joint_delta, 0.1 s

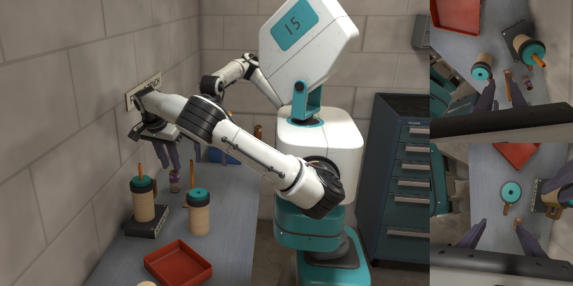R joints 127 37 -103 116 -59 86 -10, 357 -121 226, 1 1 -100, 100 -10 0, 80. L joints 126 11 -119 75 -32 72 119, 470 -31 241, -12 -34 -93, 95 -32 0, 33. Torso joints 355. Base. Camera 161 956 748, 15 -91 -39, -99 -16 -1

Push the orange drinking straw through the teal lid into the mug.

R544571503516532554460500 L496433516465513487535500 B500500500
